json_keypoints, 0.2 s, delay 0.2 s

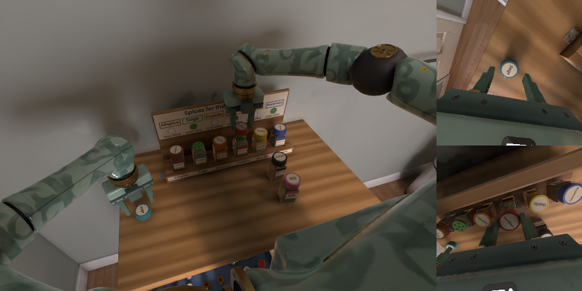R 585 -15 154, 0 1 -100, -8 -100 -1, 45. L 456 341 54, 0 0 -100, 34 -94 0, 60. Base. Camera 60 209 609, 70 -19 -69, -28 -96 -2
{"right": {"points": [585.0, -15.5, 273.7, 587.2, 17.4, 153.9, 582.4, -46.9, 153.5]}, "left": {"points": [455.4, 341.3, 174.3, 469.0, 303.6, 54.2, 442.0, 379.1, 54.3]}, "base": [0.0, 0.0, 0.000]}

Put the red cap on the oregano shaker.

{"right": {"points": [586.5, -16.4, 273.1, 588.5, 11.5, 153.2, 584.3, -43.2, 153.0]}, "left": {"points": [455.2, 341.2, 174.3, 468.8, 303.6, 54.3, 441.8, 379.1, 54.3]}, "base": [0.1, 0.0, 0.000]}
